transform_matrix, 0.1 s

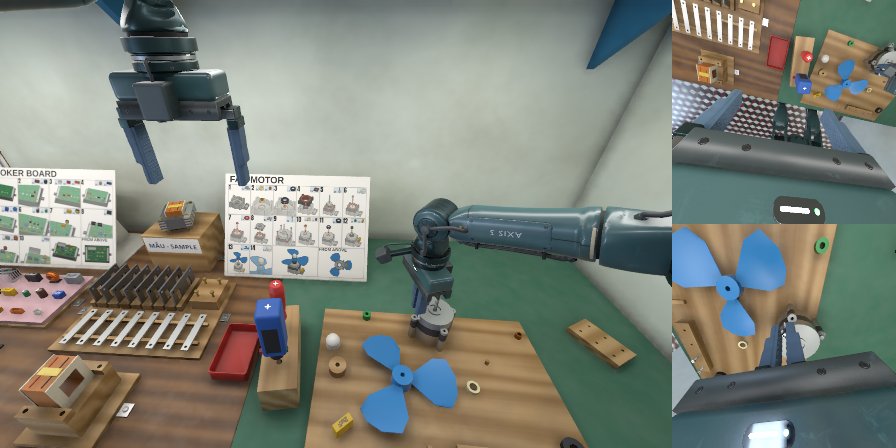R 530 -148 126, -1 -1 -100, 97 24 -1, 8. L 459 205 440, 0 0 -100, 0 -100 0, 110. Base. Camera 119 5 586, 84 4 -54, 5 -100 0
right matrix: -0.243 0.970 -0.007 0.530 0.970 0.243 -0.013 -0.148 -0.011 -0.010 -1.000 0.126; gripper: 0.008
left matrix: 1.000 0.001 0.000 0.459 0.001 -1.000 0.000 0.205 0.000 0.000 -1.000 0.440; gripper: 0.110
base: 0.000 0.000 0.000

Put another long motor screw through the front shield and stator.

right matrix: -0.243 0.970 -0.002 0.541 0.970 0.243 -0.013 -0.143 -0.012 -0.005 -1.000 0.120; gripper: 0.000
left matrix: 1.000 0.001 -0.001 0.459 0.001 -1.000 0.000 0.205 -0.001 0.000 -1.000 0.440
